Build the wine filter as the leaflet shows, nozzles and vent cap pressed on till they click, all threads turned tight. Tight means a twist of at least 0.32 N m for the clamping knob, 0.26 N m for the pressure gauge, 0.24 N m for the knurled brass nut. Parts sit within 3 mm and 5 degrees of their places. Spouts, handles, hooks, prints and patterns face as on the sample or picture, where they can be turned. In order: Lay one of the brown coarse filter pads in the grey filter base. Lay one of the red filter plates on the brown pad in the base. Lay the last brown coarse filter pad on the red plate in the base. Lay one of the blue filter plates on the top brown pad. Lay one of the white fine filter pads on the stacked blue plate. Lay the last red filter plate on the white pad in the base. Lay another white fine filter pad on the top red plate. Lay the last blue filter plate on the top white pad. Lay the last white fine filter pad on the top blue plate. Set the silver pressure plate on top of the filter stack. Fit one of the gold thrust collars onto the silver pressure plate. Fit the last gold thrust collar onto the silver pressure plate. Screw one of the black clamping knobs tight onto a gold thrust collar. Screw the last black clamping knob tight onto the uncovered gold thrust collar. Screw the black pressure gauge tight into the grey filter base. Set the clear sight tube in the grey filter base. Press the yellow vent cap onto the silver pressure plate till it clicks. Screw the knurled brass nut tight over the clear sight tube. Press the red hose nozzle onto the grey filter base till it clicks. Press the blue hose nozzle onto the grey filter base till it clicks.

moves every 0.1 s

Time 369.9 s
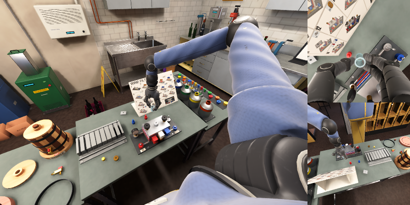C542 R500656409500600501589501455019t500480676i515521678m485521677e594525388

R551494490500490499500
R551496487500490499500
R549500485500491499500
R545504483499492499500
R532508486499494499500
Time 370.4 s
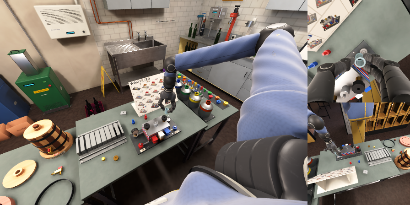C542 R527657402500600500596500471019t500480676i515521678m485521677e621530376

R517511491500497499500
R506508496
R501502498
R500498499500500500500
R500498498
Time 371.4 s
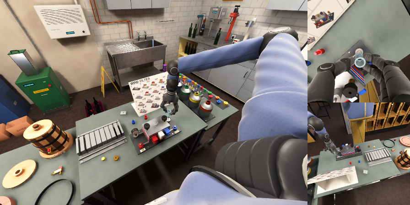C542 R530660401500600500596500473019t500480676i515521678m485521677e625533374

R498506499500500498500
R497515499500500497500
R497520499500500497500
R499520499e497517505
R500518498e505523501
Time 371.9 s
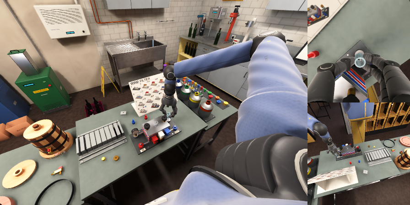C542 R529670401504600500596496473019t500480676i515521678m485521677e620536378

R501515498
R500510498
R499505498
R499503499
R499502499501500501500
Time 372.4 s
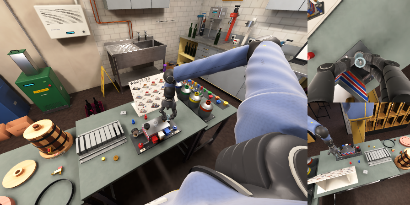C542 R529675401504600500596496473019t500480676i515521678m485521677e619541379

R500501499
hold
Rt500515495i500486495
hold
Rt500511496i500489496m500491497
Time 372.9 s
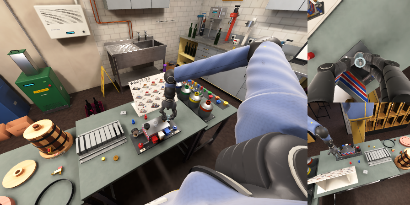C542 R529675401503600500596497473019t500480676i515521678m485521677e620541378

Rt500504498i500497499m500497499
Rt500499499i500501500m500501500
R499498498500499500500t500498500i500502500m500502500
Rt500497500i500503500m500503500
Rt500496500i500504500m500504500
R500498499t500493500i500507500m500507500
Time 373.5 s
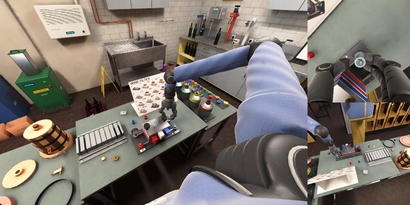C542 R529675401503600500596497474026t500476676i515524678m485524678e620541378

R500498499500499500500t500494500m500505500
hold
R499497499t500498500i500501500
R499494499
R500485498500499499500
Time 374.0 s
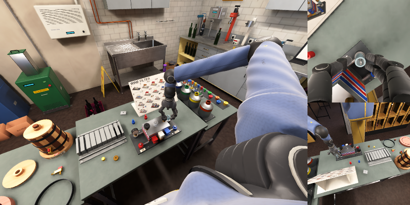C542 R529674401503600500597497475038t500469676i515530678m485529678e620541378

R499476498t500503500i500496500m500497500
R492473499500498501500i500497500m500498500
R483473499500495502500t500502500e496489501
R471470499500492502500t500504499i500497499m500497499e485485507
R461469498499490502500t500510497i500492498m500492498e474484512
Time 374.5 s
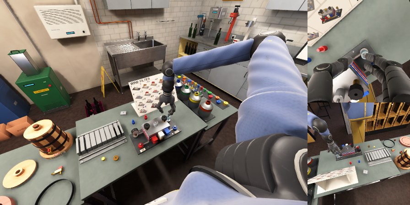C542 R521660401501600501598499482032t500472676i515527678m485527677e618535379

R455473494499490501500t500501500i500498500m500499500e467484515
R453479488500491500500t500497501i500502501m500502501e461487517
R453484481500493500500t500494502e460489516
R453489476500495500500e460489515
R455494472500496500500e458495515
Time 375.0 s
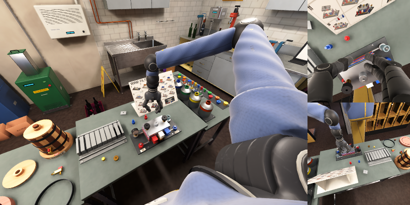C542 R496650394501600500600499498031t500473676i515526678m485526678e596526388

R456496470500496500500e458497514
R456498469500497501500e457496511
R457500468500497501500
R458502466499497500500
R459504465499497500500
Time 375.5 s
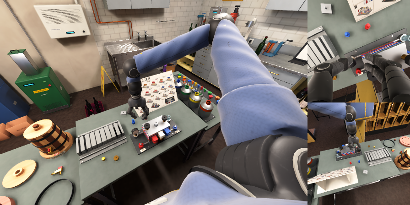C542 R472650377501600500600499504031t500472676i515526678m485526678e569524395

R461507464e455504507
R462508463500498501500e452504504
R463510462500497501500e453508503
R464512463e452512501
R465514464500498500500e452513500
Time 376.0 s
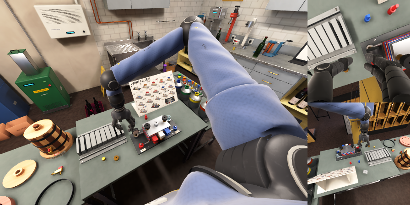C542 R451656357501600500600499508031t500472676i515526678m485526678e540526397

R465516464500497501500e451515497
R464517464500497501500
R465518463
R465519464500498500500
R466520464500497500500
